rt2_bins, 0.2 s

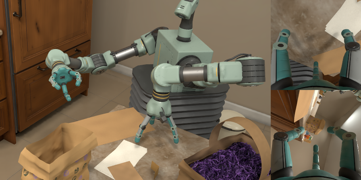R 572 161 1009, -13 99 -11, 7 12 99, 72, tips 0 -44 147, 38 22 146, -38 22 146. L 279 422 956, 1 6 -100, 94 34 2, 142, tips 0 82 147, 72 -41 147, -71 -41 147. Camera 708 1365 1711, -29 -82 -49, -96 27 11

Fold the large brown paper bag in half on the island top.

0 128 128 116 128 128 128 126 128 128 128 128 128 128 128 128 128 128 128 128 128 128 128 0 128 128 128 128 128 128 128 128 128
